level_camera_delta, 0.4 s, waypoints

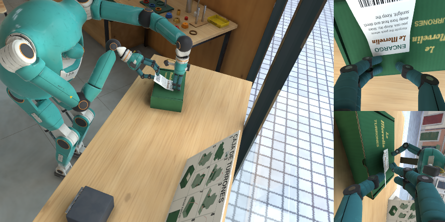R 23 822 1078, 86 48 -15, 48 -87 -3, 18, tips 0 -18 145, 12 17 147, -12 17 147. L 143 867 1063, 1 100 -1, 28 1 96, 26, tips 0 21 143, 12 -23 145, -12 -21 145. Base. Camera 959, 7 70 71, 100 -10 0

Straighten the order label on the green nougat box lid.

R503502499500500500501t500498501i500500500m500500500 L502512503501500501508t500505502i500498501m500497502 B500500500
